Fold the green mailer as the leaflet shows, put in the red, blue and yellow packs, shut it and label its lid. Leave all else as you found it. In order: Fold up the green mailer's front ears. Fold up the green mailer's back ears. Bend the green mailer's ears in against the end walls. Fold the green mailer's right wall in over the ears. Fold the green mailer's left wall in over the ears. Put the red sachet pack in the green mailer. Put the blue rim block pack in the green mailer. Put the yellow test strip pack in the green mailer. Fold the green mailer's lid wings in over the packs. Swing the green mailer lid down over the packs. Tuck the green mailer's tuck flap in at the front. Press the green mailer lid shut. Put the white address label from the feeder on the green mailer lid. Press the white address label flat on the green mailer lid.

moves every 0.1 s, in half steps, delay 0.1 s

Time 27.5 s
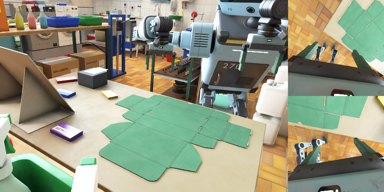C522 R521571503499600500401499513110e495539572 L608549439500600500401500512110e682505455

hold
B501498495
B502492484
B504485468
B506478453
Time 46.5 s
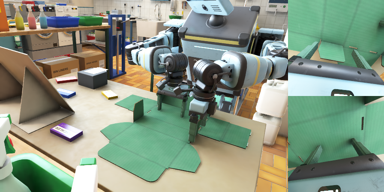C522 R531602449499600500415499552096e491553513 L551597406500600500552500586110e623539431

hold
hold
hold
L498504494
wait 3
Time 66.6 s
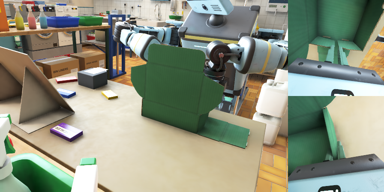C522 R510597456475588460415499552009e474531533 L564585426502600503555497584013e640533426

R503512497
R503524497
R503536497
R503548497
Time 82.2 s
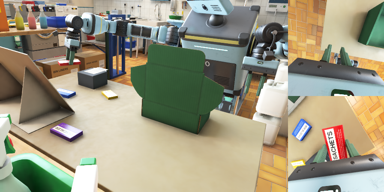C522 R403573531482598488444500583057e465531594 L604568431491598486415500553028e685518434

R612504427502488499500e501492497
R612504427499488498500e499490487
R613504429499488498500
R613504429499488498500
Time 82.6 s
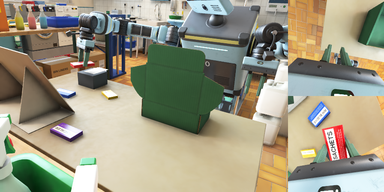C522 R426573515483598487438500578057e464529592 L604569431491599486415500553028e685518434

R611504428501488497500
R611504428501488497500
R611504430500488500500e498482440
R609502431500488500500e501476436
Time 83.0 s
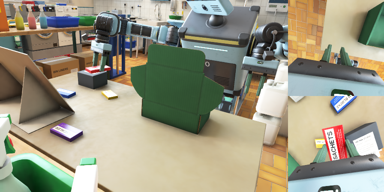C522 R450573498485598486431500572057e463526581 L604568431491598485415500553028e685518434

R609502431499488498500
R609502429499488498500
R607502430500488500500e515482409
R609502431500488500500e521478408
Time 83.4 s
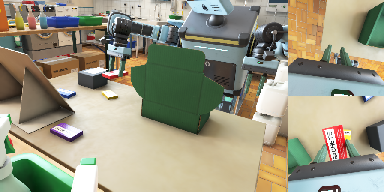C522 R473574482486598484425500566057e464522563 L604568431491598485415500553028e685518434

R609500431499488498500e528480405
R607502430499488498500 L500500500
R607502430500488500500
R609502429500488500500
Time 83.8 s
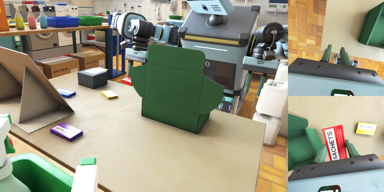C522 R496574466487598483419500559057e471519541 L604568431491598485415500553028e685518434

R609502431500488500500e559492405
R606500432499490498500e563490414
R588500442499490498500e559494429
R566500456500492500500
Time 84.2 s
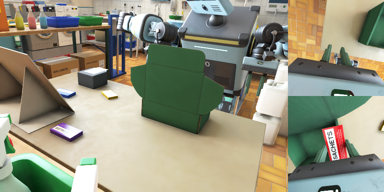C522 R519574450489598483415500552057e484518522 L604569431491598485415500553028e685518434

R536500478
R512500493
hold
R498500501
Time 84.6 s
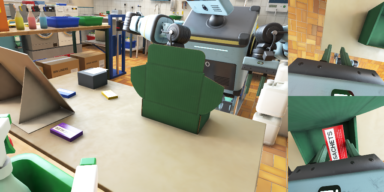C522 R526574445489598483413499550057e488518518 L604569431491598485415500553028e685518434

hold
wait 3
R498498501
hold
hold
